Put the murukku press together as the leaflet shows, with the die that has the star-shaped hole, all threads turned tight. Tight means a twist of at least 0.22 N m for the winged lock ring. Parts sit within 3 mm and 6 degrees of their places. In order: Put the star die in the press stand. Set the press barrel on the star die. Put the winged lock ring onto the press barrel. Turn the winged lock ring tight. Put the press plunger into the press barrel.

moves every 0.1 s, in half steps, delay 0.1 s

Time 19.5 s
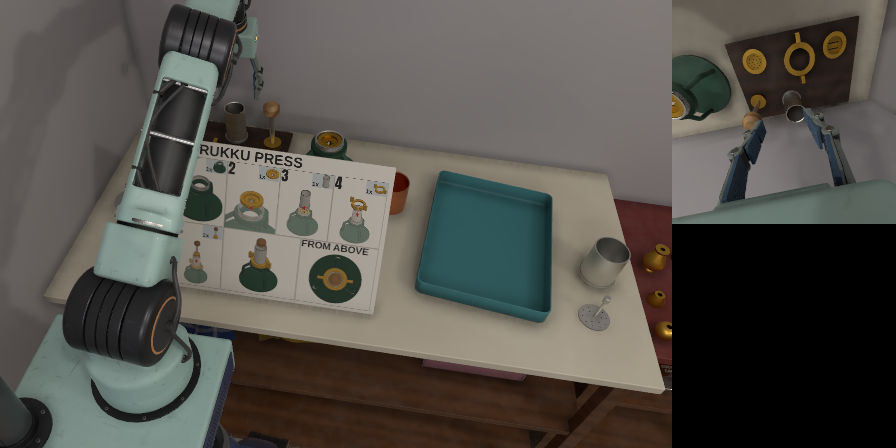C548 R458690527501597522400500506068e461603424

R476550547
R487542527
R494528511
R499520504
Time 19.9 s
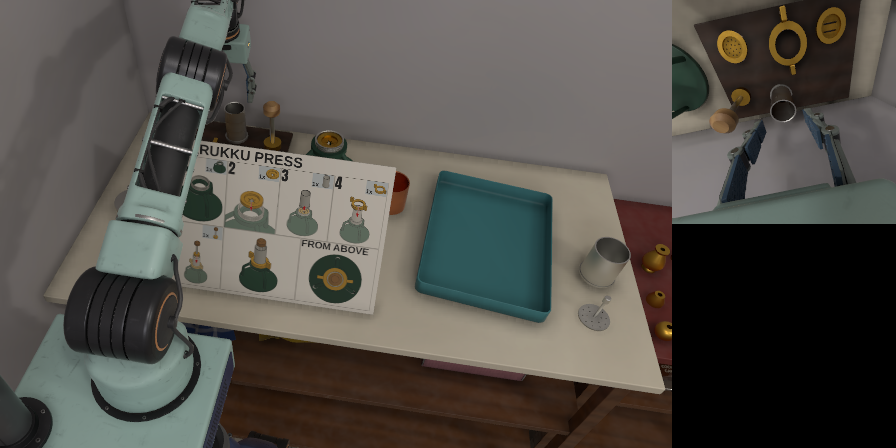C548 R453700535501597522400500506068e456621433

R500514502
hold
R500502500
hold
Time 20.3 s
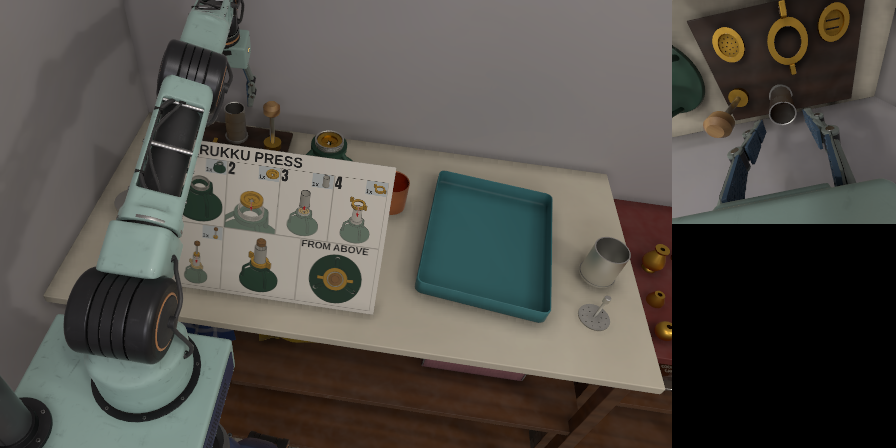C548 R453703536501597523400500506068e456622433

hold
hold
hold
R500514500500500498500
R500528500
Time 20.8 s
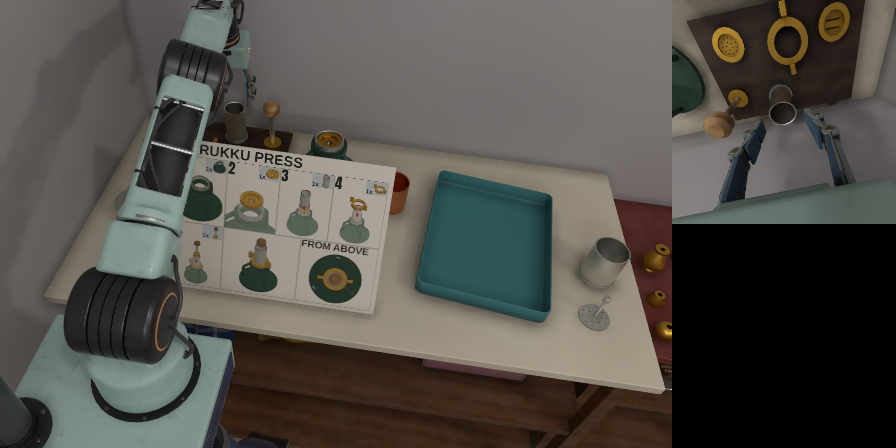C548 R453703536501597523400500506068e456622433

R500538500
R500536500
R500530500
R500520500
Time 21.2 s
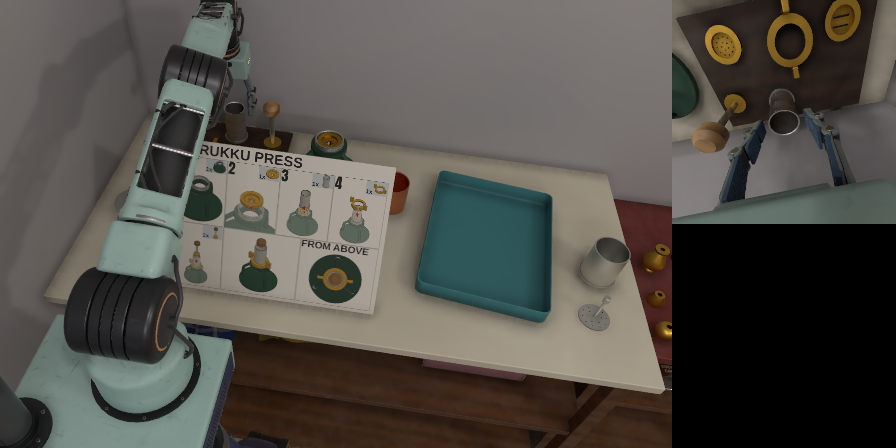C548 R453711536502597523400500506068e455624434

R500510500
R502506500
hold
hold
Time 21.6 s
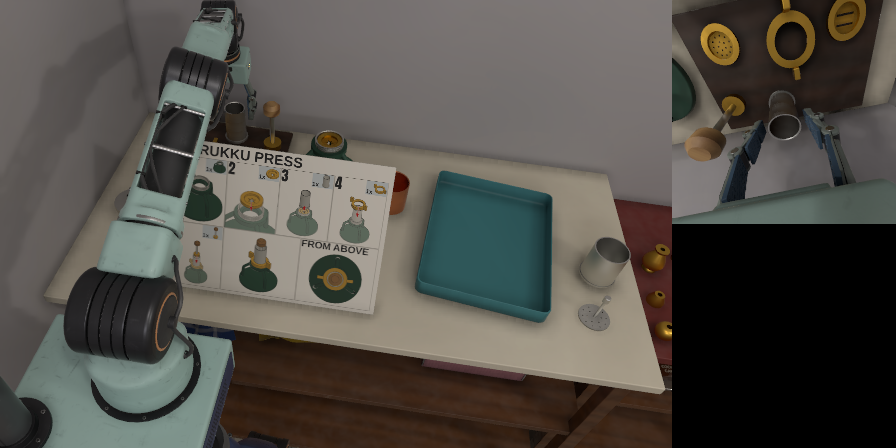C548 R454713536502597523400500506068e456626434

R500500500500500500470
hold
hold
hold
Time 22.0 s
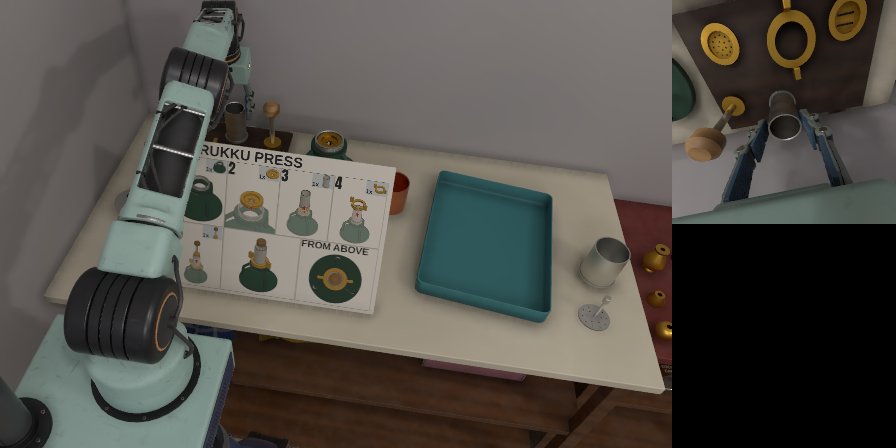C548 R454713536502597523400500506050e456626434

hold
hold
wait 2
R500484500
R500464498
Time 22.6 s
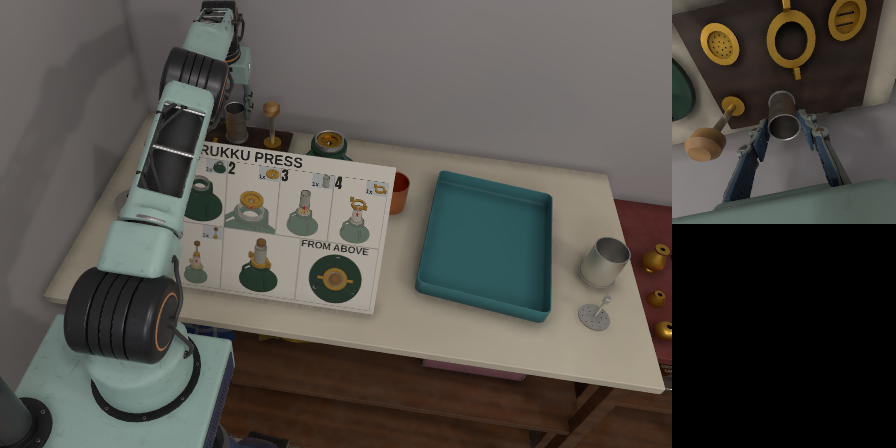C548 R454713536502597523400500506049e456626434

R503434493
R509414480
R519412458
R529420436498502502500
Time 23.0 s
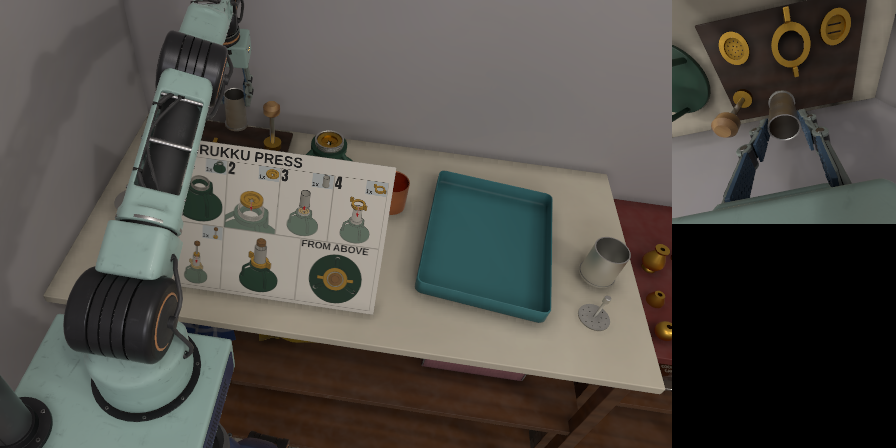C548 R455699533502597523400501506049e456617431

R538432422
R546444418498502500500
R554452419
R563458423498504500500e537438434
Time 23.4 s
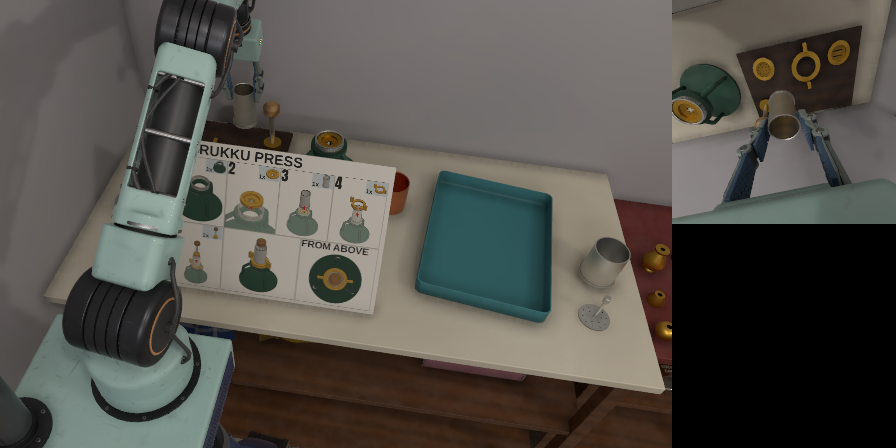C548 R463685516502597523400500507049e463595418

R578464437
R591470453498504500500
R598476472
R603482487498502500500
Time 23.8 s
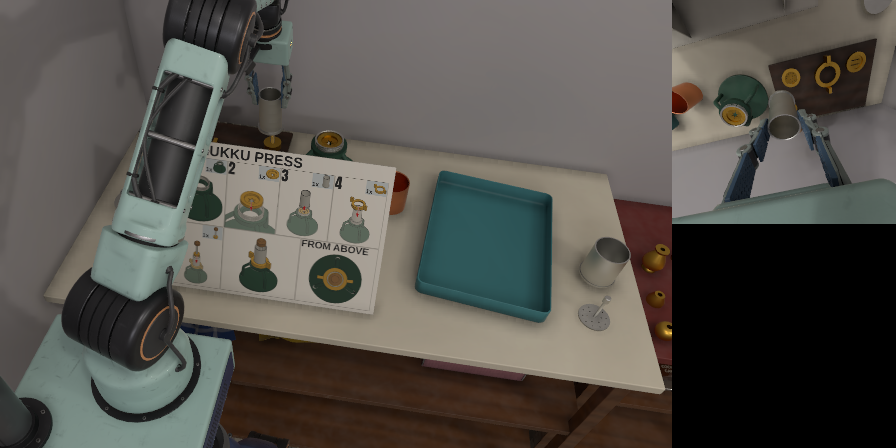C548 R481678503502597523400500510049e471584405

R607488505
R604494513500502500500
R586502517
R568506514502504498500
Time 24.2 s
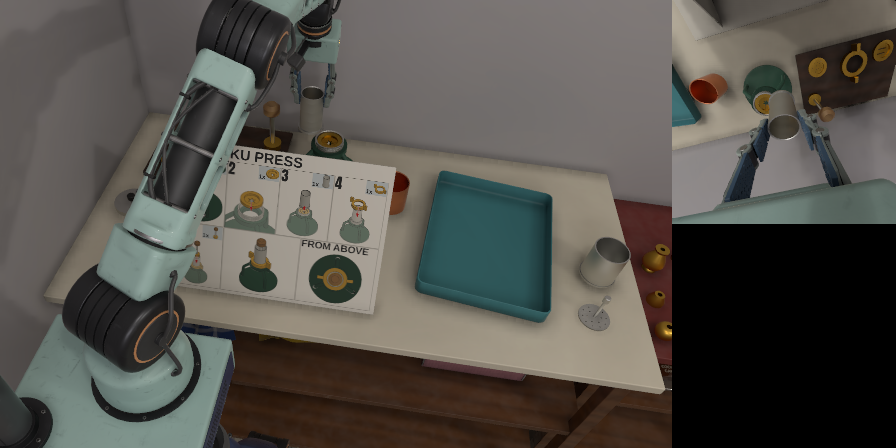C548 R503676504502598521401499511049e480589405

R540510509
R521512504
R507512503
R500506500
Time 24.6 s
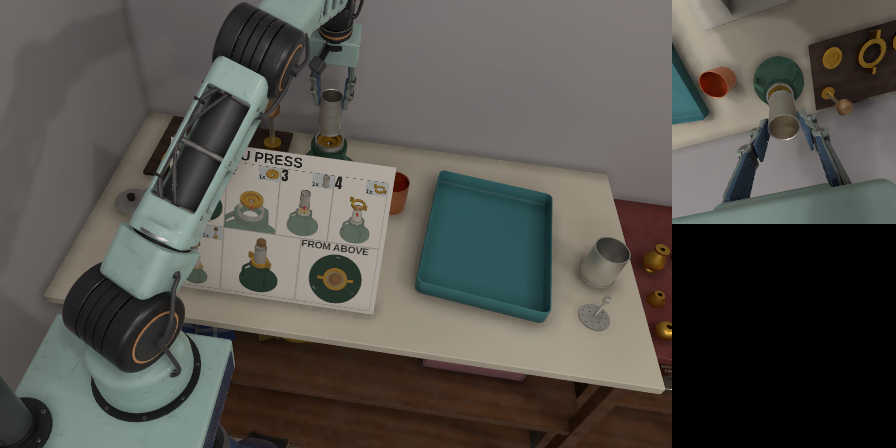C548 R511679506503597522401500513049e484594408

R498502500
hold
hold
hold
hold
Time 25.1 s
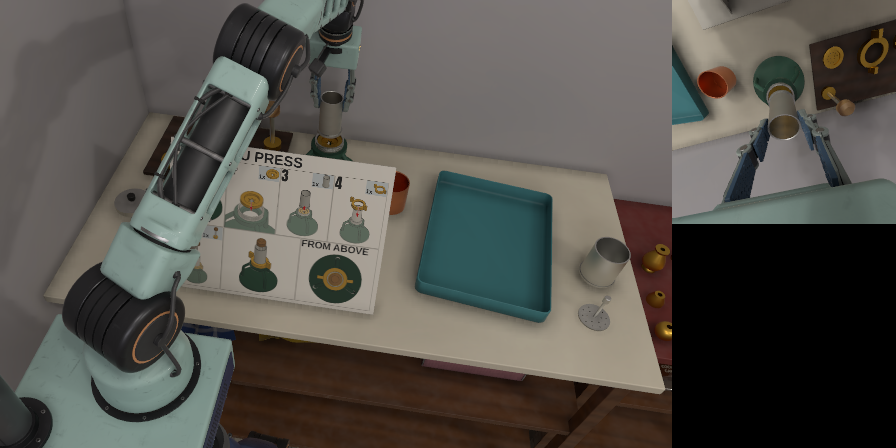C548 R511680506503597522401500513049e484594408

R502508500
R504518499
R502524498
R500522498
R500516498
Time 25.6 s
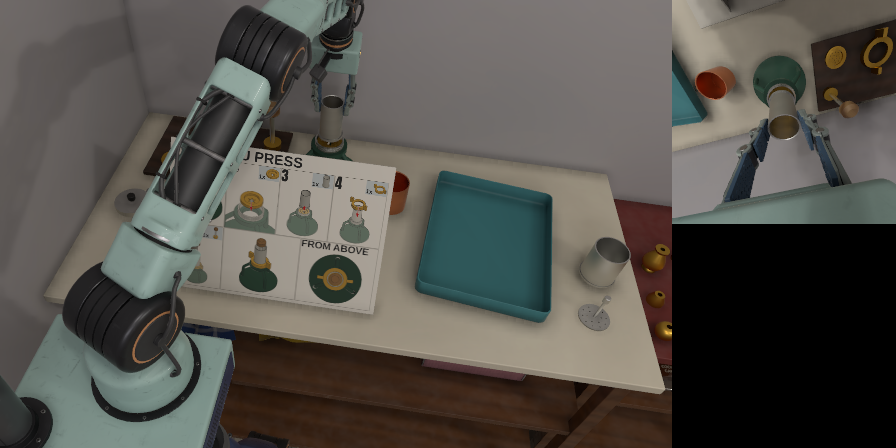C548 R512684506503597522401500512049e484595409

R500512500
R500508500
R500504500
hold
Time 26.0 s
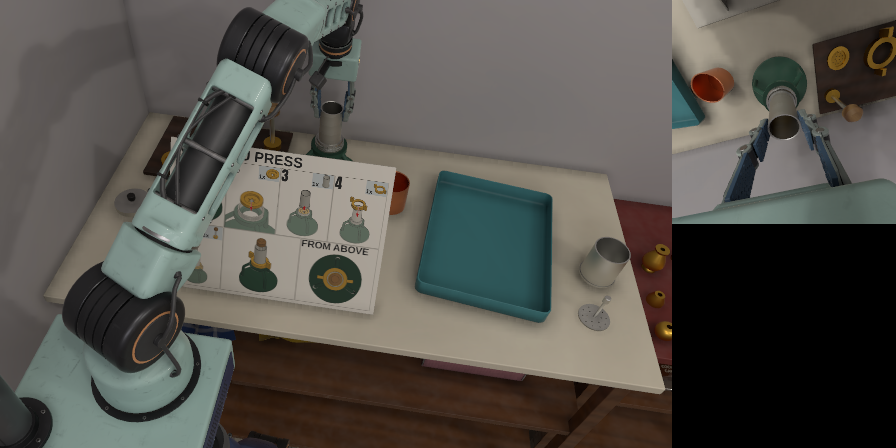C548 R512687506503597522401500512049e485596409

hold
R500500500500500500519
hold
R500498498
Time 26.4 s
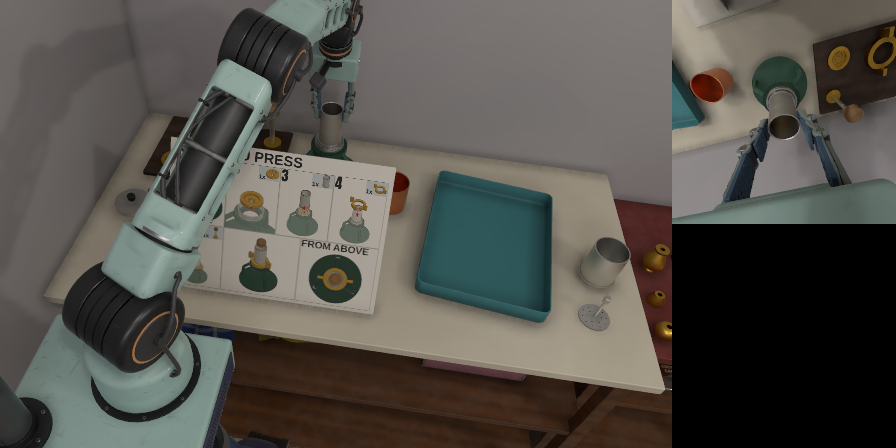C548 R512687506503597522401500512053e485596409

hold
hold
hold
R500484500
R498466500
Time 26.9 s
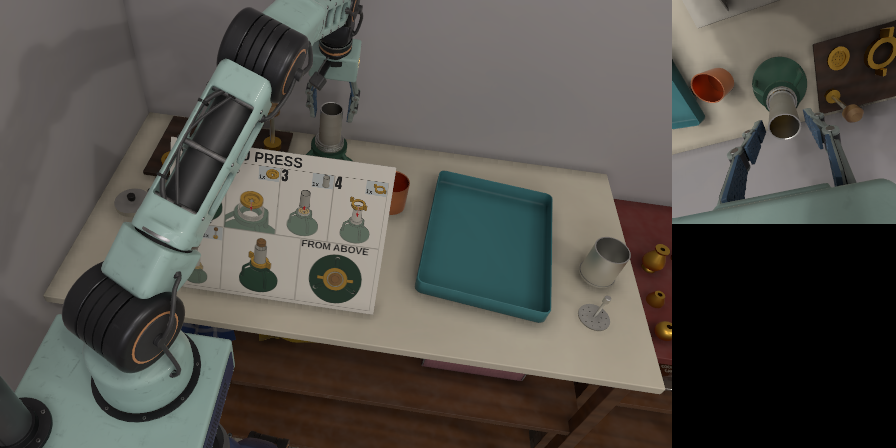C548 R512687506503597522401500512068e485596409

R492452501500496500500
R480450504498494500526
R454460504496486501500
R426478506494476501500
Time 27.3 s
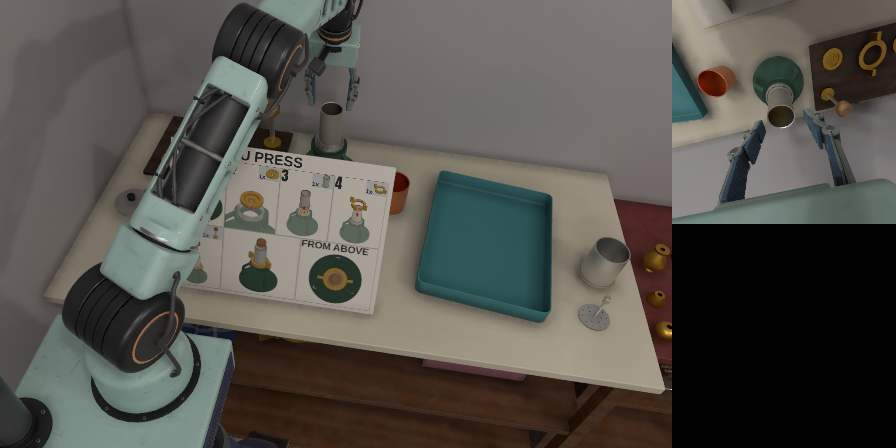C548 R510678506502598522401500510070e483594408

R405498505492470501500
R399514506492468499500
R398526507494466499500e477508519
R399534506494468499500e478514522
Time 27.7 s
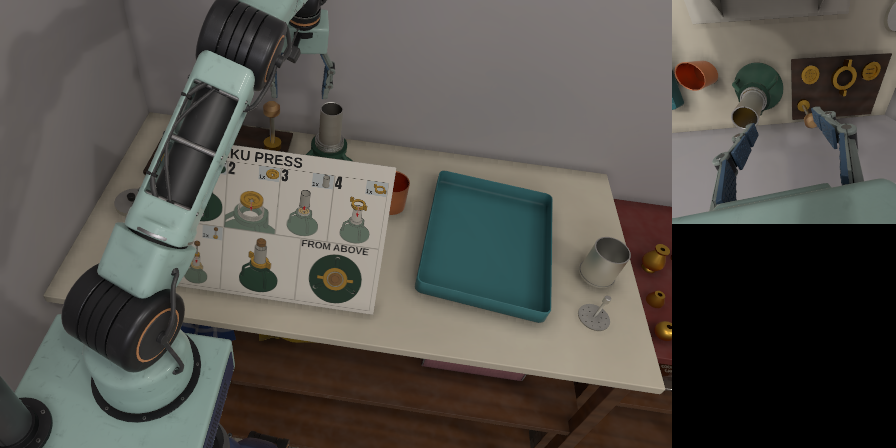C548 R491676507498599517401500490094e477593411

R405540505492470499500e475518527
R403546506492470499500
R408552507493470497500
R412556506495470497500
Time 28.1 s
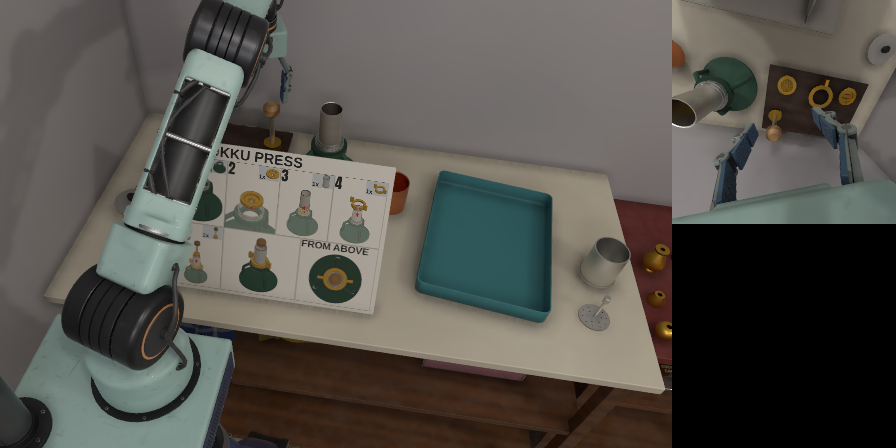C548 R470685509496599510406500466094e472597416

R418560505495472497500
R420568505496474499500
R432576505496478499500
R442580505496482499500
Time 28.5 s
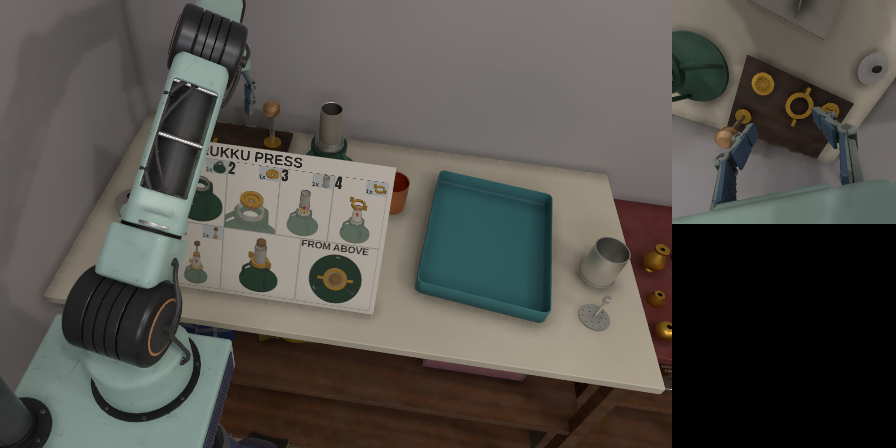C548 R451698510497600505415500447094e464604423

R460576503498488498500
R478564502500494498500
R492542499
R498526498
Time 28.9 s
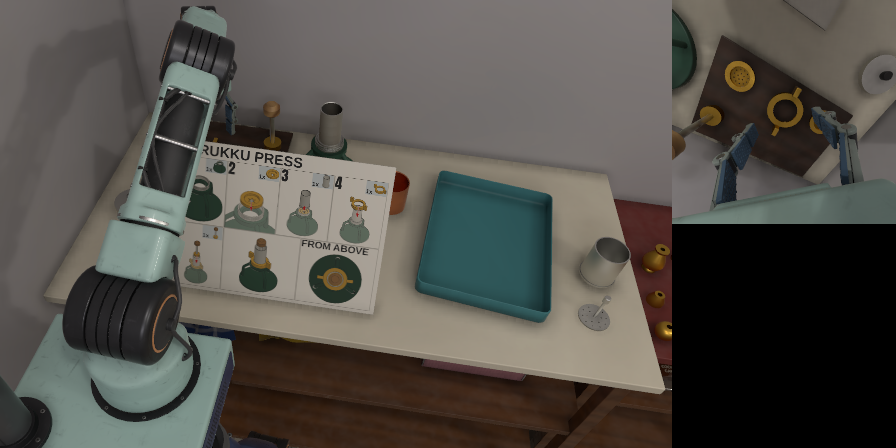C548 R442714511498600502421500439094e459613429

R500514500
R500508500
R500504500
hold
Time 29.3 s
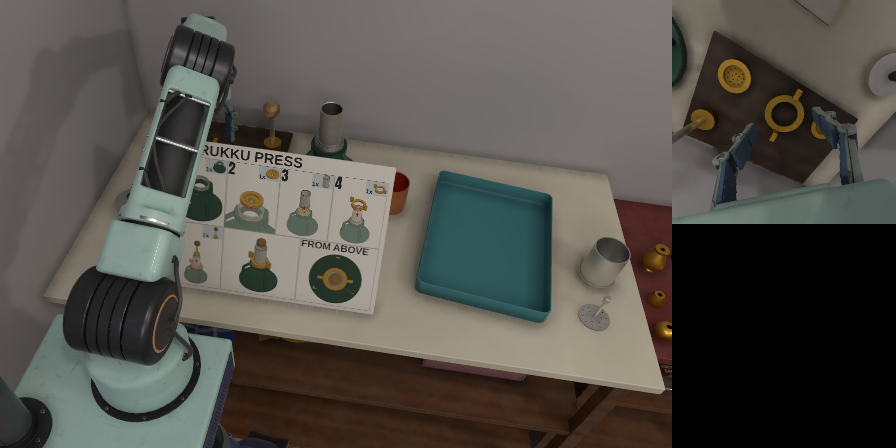C548 R442718511498600503421500439094e459615430

R500500500500498500500
hold
hold
R500514500
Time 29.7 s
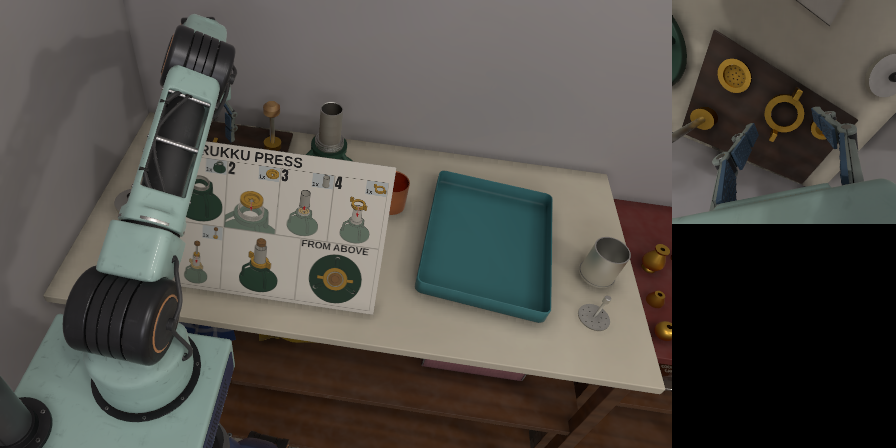C548 R442719511498600503421500438094e459615430

R498528500
R498538500
R498536500502500500500
R500530498
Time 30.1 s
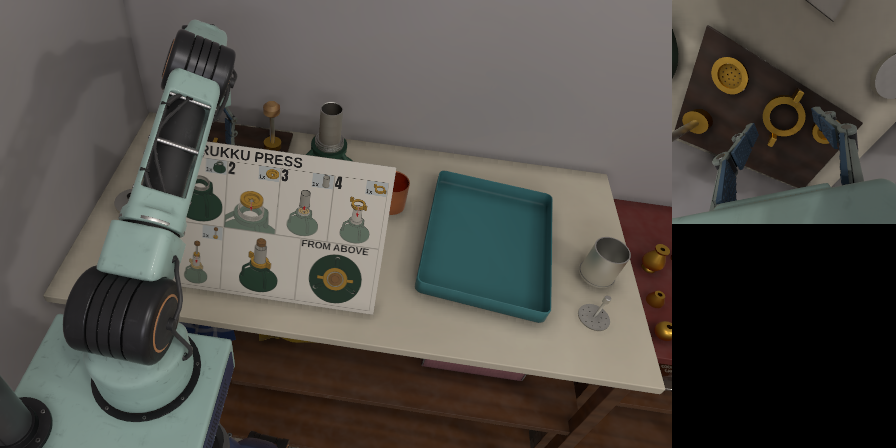C548 R441724511497600503421500438094e459618431

R500520500
R500510500
R500506500
hold
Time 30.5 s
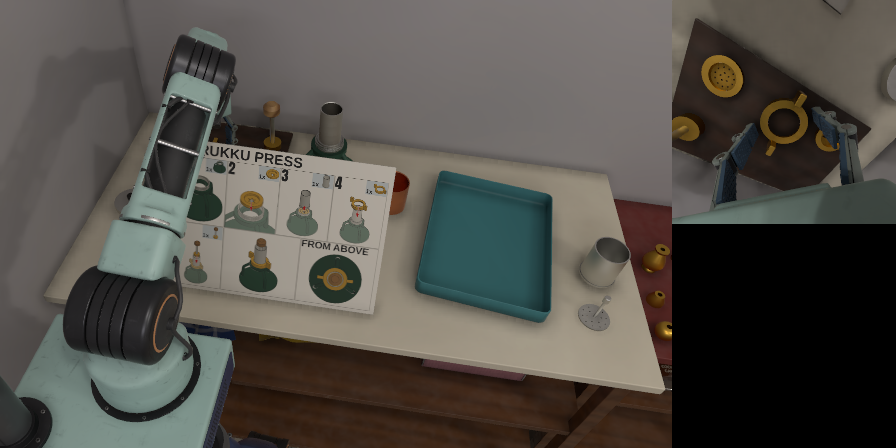C548 R441728511498600503421500438094e458620432

hold
R500500500500500500470
hold
hold
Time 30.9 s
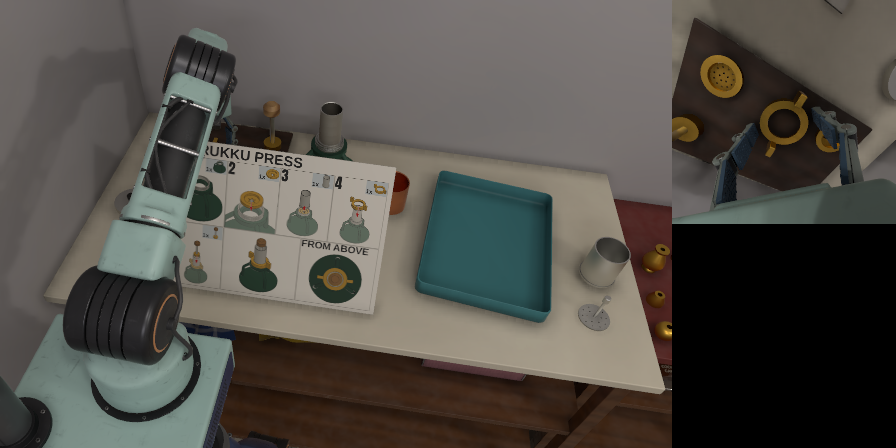C548 R441729511498600503421500438091e458620432

hold
hold
hold
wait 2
R500484500
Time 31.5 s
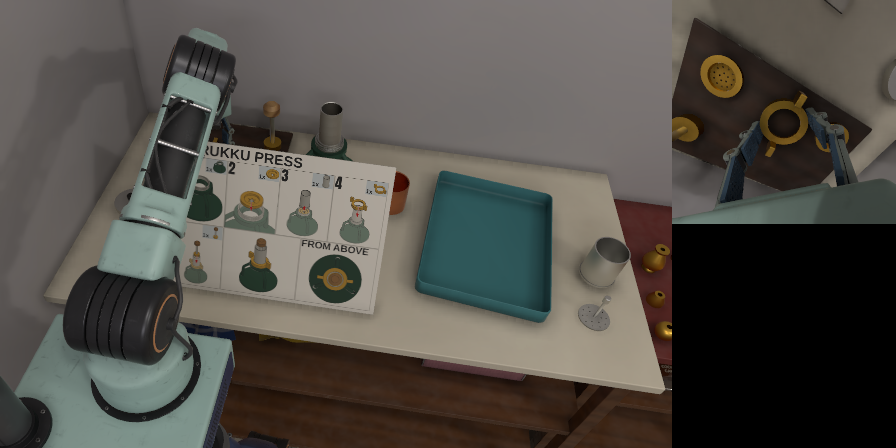C548 R441729511498600503421500438075e458620432

R500462500
R504432501500504502500
R508408501500506502500
R520398500500512500500e512454477
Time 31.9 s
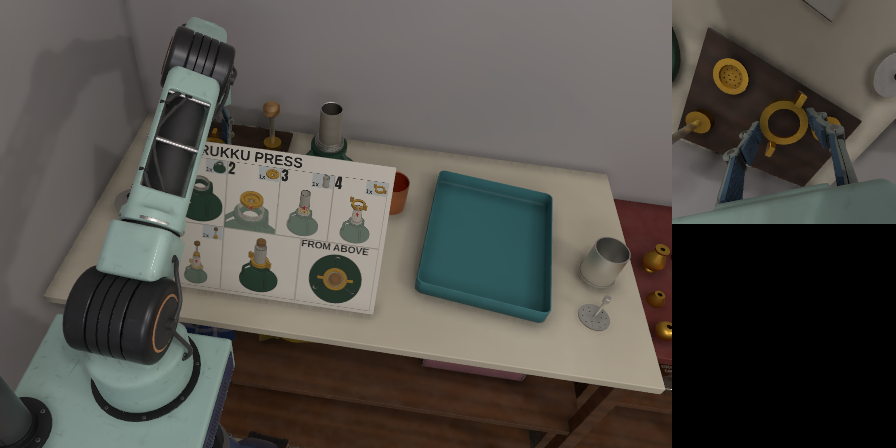C548 R442719511497600504420500440075e459615430

R532396498498520500500
R548404497498530500500
R558408497500538500500
R568416495500546500500
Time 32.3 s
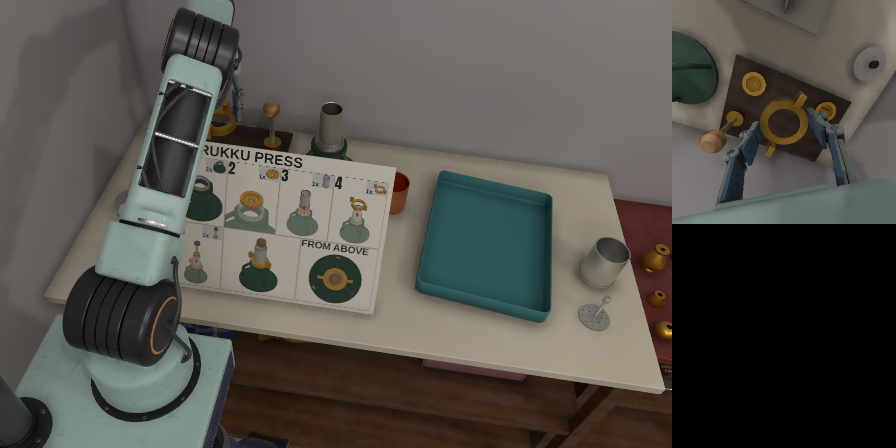C548 R450698511498600504411500455075e462605425

R577424496500550500500
R587434496498554498500
R591440495498558498500
R595448495500562498500
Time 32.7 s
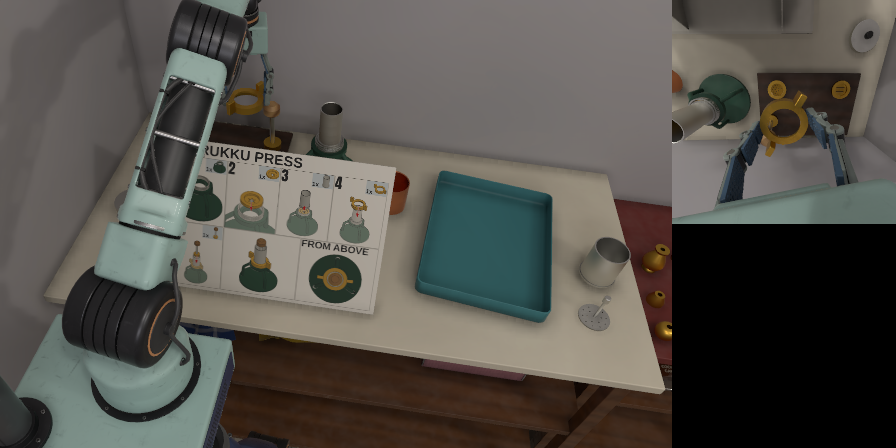C548 R467682509499600504400500493075e465599420

R599454494500564500500
R601464494500566500500
R603474495500566498500
R605484495500568498500
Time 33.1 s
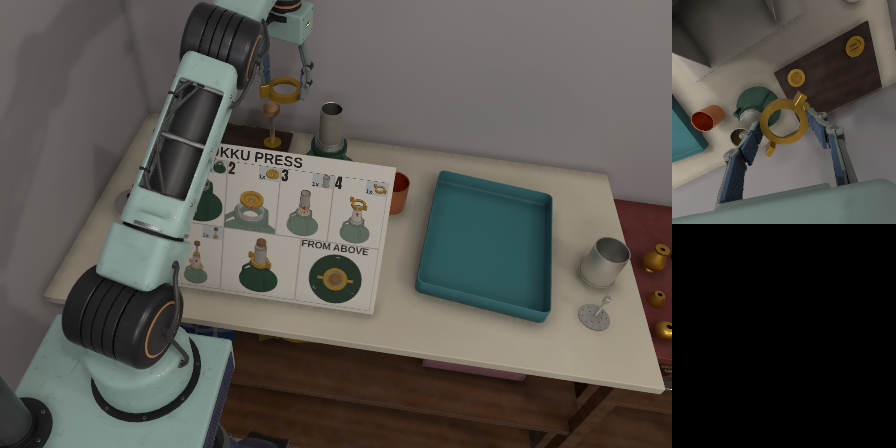C548 R489673508501600504409499541075e470600419

R602498493500566500500
R586514494500556500500
R562526497500540498500
R533528500500522498500
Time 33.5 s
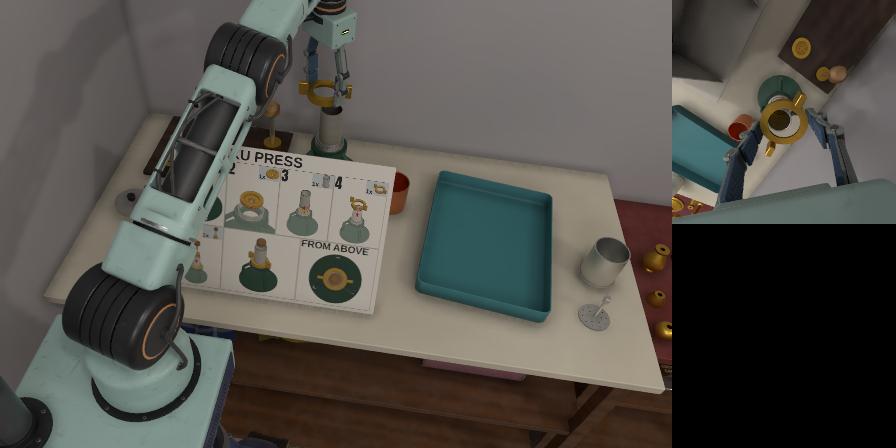C548 R509674506502600503436499577075e477607421

R510522500
R502514500
R500508498
hold
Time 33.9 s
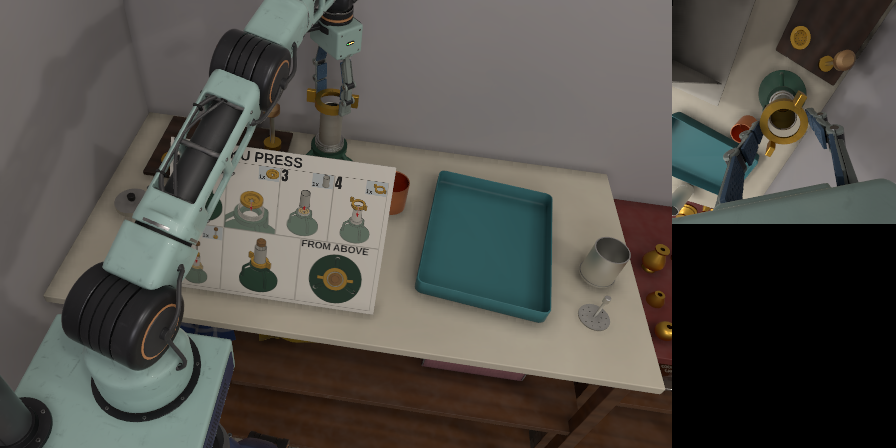C548 R512679506503600503441500581075e479610422

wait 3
R500498500
hold
hold
R499504496511502496500
R499510492521502492500e498410443
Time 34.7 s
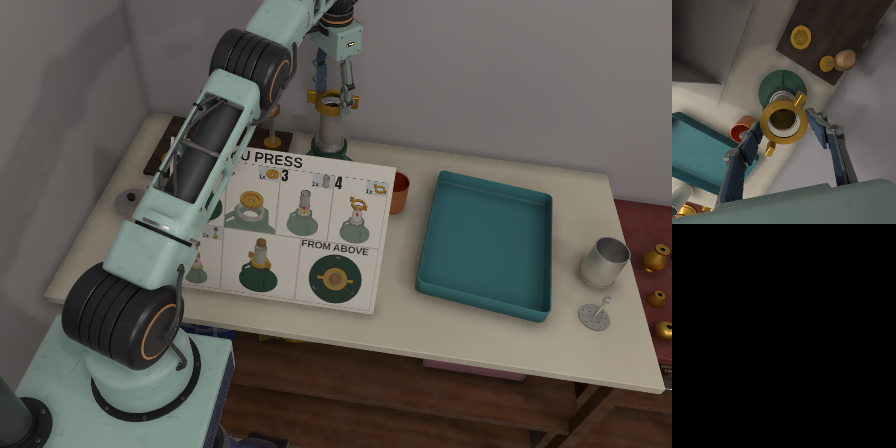C548 R512679506503600503441500581075e479610422

R498508488523500490500
R497508494519500492500
R500512498511500496500
R500510500
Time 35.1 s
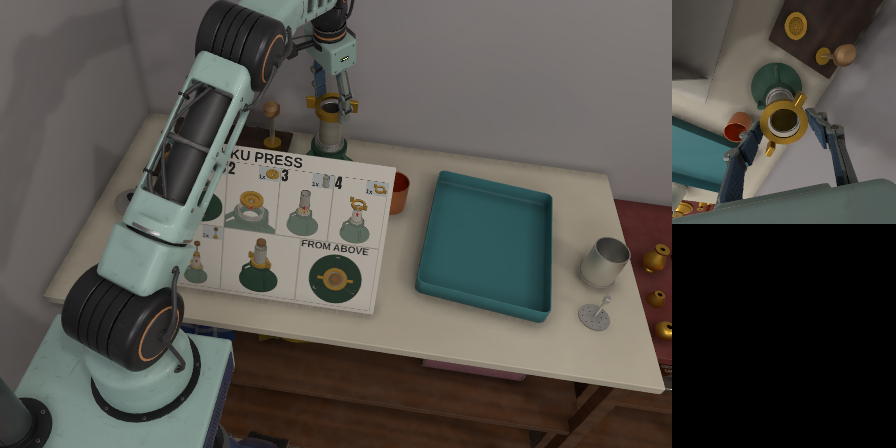C548 R511682505510598518441491580075e478594412

R502508502498500500500
R501504506496500501500
R501504506491500504500
R503506504485500507500
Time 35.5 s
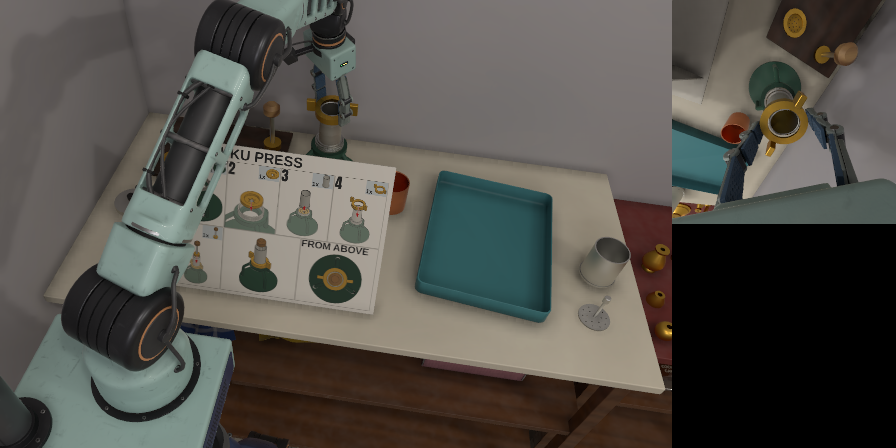C548 R512684506510598518441491580075e478595412

R501508504481500508500
R500506502481500508500
R500504500487500505500
hold
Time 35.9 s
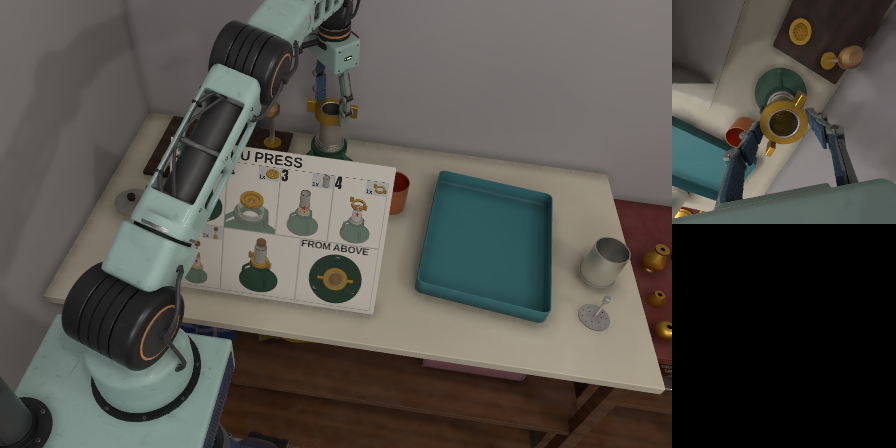C548 R512685506504600505441498581075e480608420

hold
hold
R500510500
R500528498
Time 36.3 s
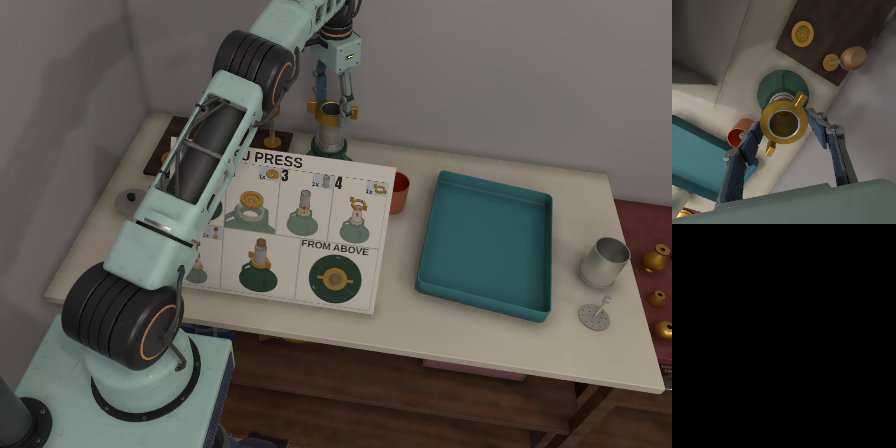C548 R512686506503600503441500581075e480610422

R500548498
R500556500
R500552500
R500542500
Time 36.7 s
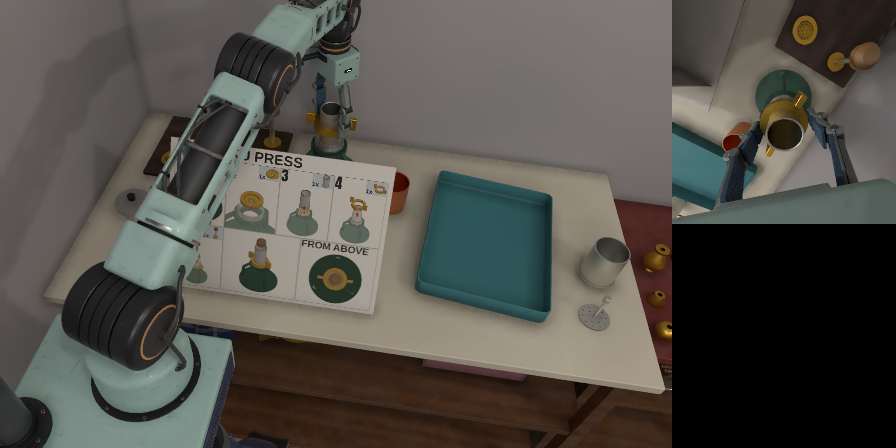C548 R512695506503600502441500581075e480612423

R500528498
R500516498
R500506500
R500504500
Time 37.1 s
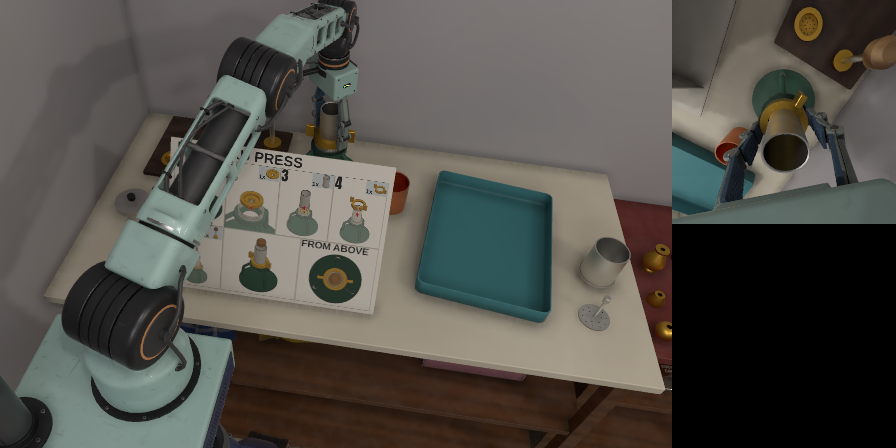C548 R512702506503600503441500581075e481614423

hold
hold
hold
R502496500500528500500
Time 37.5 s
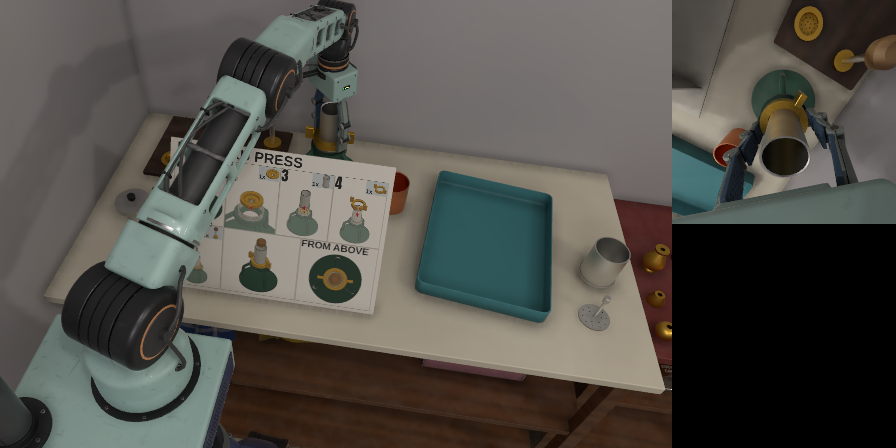C548 R512703506503600503441500581075e481614423

R502496500500560500500
R502496500500588498500
R502496502500606498500
R500496502498612498500
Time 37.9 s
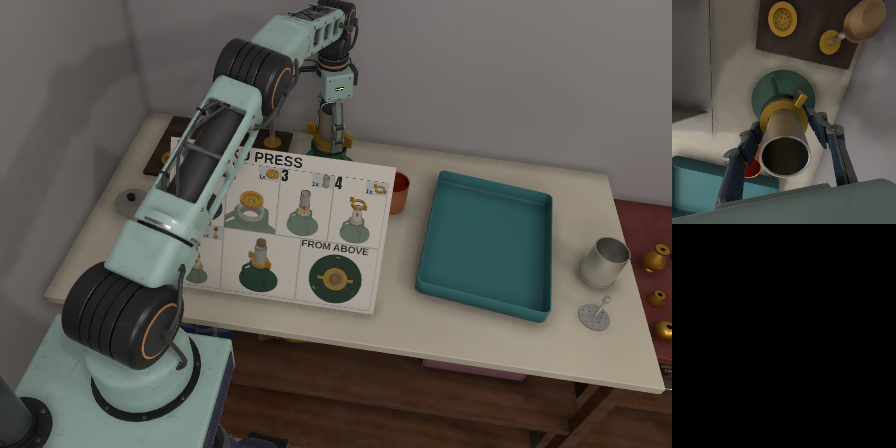C548 R512703506504600501478499597075e479615425

R502496502498614498500
R502496502498614498500
R503496504498616498500
R503496504498614500500
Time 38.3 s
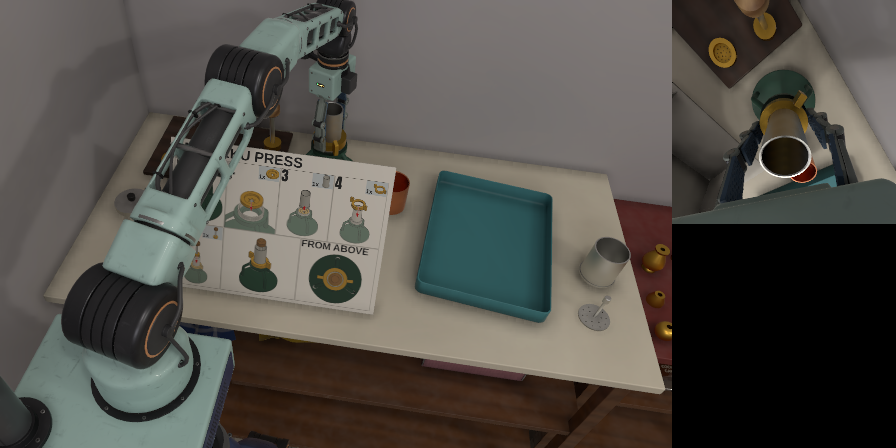C548 R512703506503600498559499581075e476619427

R503496504498610500500
R503496504500594500500
R503498504500574500540
R503498504500544500540
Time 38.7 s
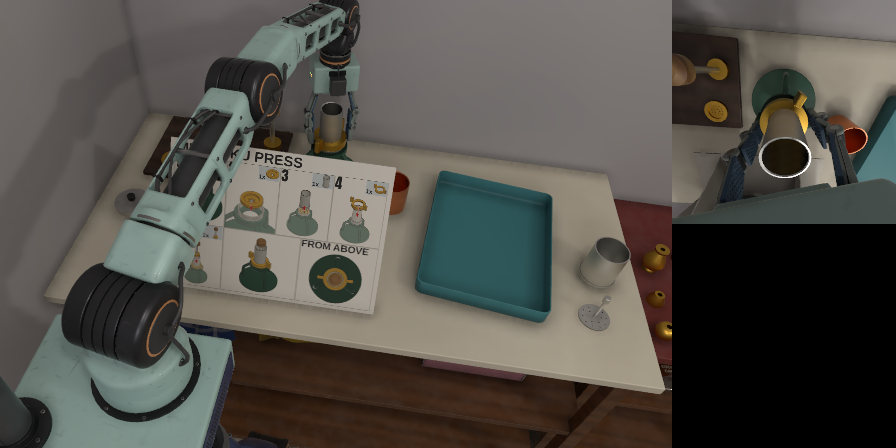C548 R512703506501600495599500513075e475624429

R500500502500520500540
R498504500500506502536
hold
hold
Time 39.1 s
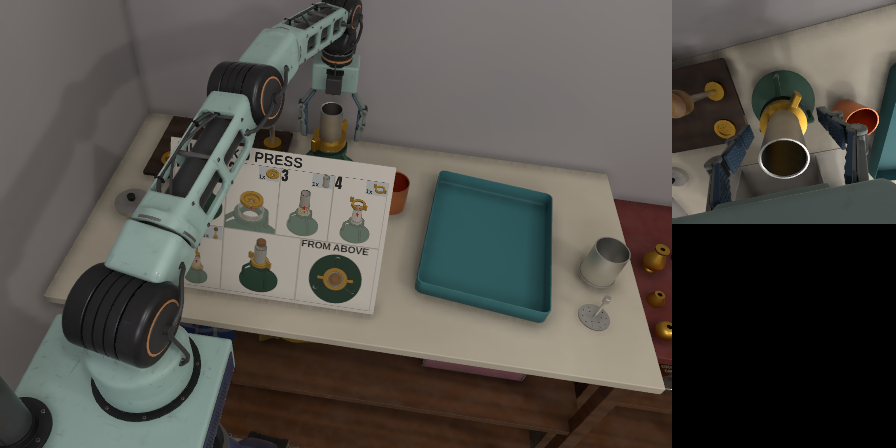C548 R512703507500600496600500492114e476626430

hold
hold
hold
R500500500500472498500
R500500500502440500500
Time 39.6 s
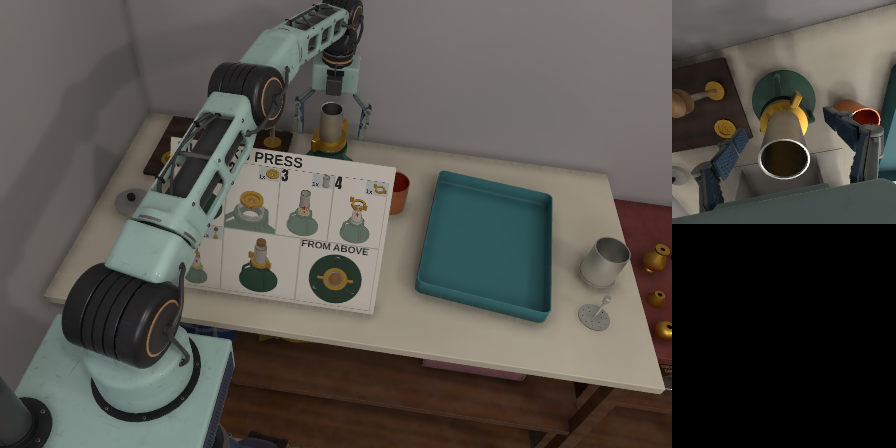C548 R512703507499600496600500492124e476626430

R500500500502412500500
R502498498502396500500
R500498500502388502500e510476488
R500500500502388502500
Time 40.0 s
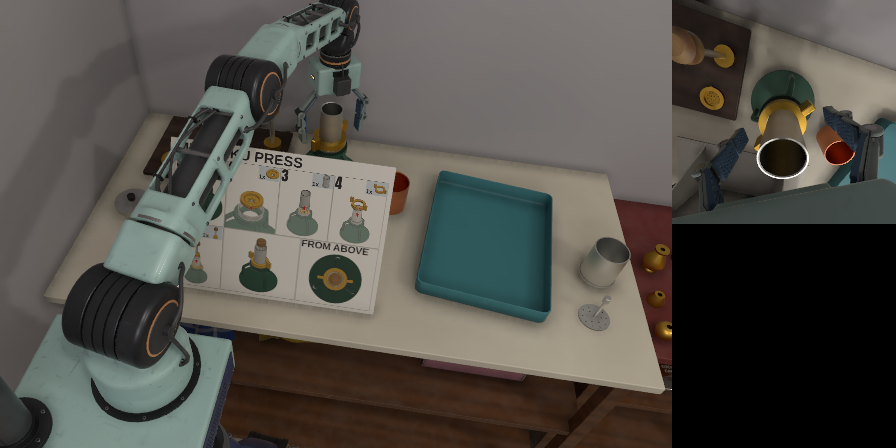C548 R512703506502600497586500550124e475622429

R502500500500386500500
R500500500500386500500
R500500500500388502500
R500500498502388502500
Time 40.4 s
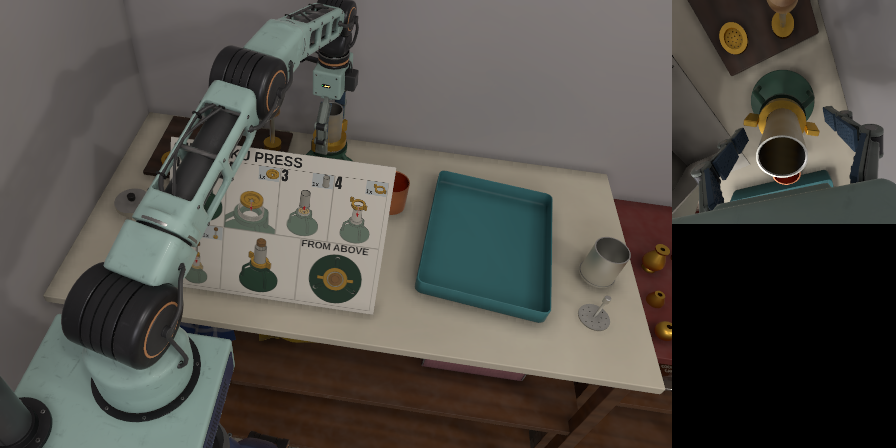C548 R512703507504600499518500598124e478618426

R500500498500388502500
R498498500500386502500
R500502500500388502500
R500500500500388502500
